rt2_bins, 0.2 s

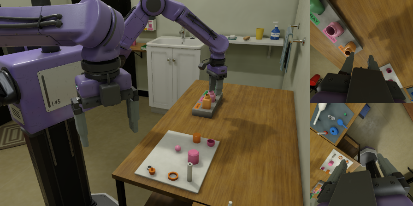R 556 -149 329, 0 0 -100, -36 -93 0, 94. L 402 573 147, 0 1 -100, 88 -48 0, 43. Base. Camera 921 -404 595, -62 66 -43, 74 67 -3

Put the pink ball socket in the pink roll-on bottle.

0 128 128 128 128 128 128 0 148 89 122 128 128 125 137 128 128 128
